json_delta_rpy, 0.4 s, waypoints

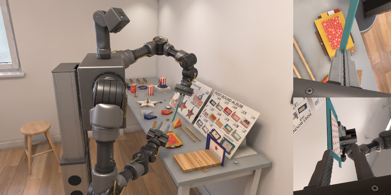R 359 63 176, 56 75 34, -83 51 25, 32. L 480 205 237, -35 -23 -91, -87 43 22, 0. Base. Camera 89 -984 731, 15 93 -34, 99 -15 1

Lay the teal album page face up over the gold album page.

{"right": {"position": {"x": 30.1, "y": 41.9, "z": 18.6}}, "left": {"position": {"x": 3.6, "y": 30.7, "z": 1.7}, "rotation": {"roll": -2.3, "pitch": 2.6, "yaw": -4.5}}, "base": {"forward": 0.0, "left": 0.0, "turn_left": 0.1}}
